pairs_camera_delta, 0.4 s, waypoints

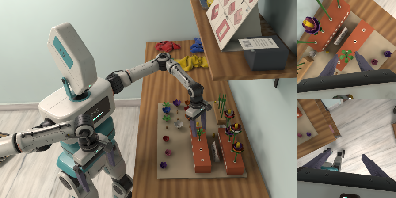R -187 291 995, 8 79 61, -59 53 -61, 128. L 277 173 1419, 17 84 52, -73 47 -50, 68. Base. Camera 1164, -8 -79 -61

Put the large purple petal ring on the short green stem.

R: position x=+0 y=+0 z=+0 | L: position x=-1 y=-12 z=-8 | base forward=+0 left=+0 turn_left=+0.0
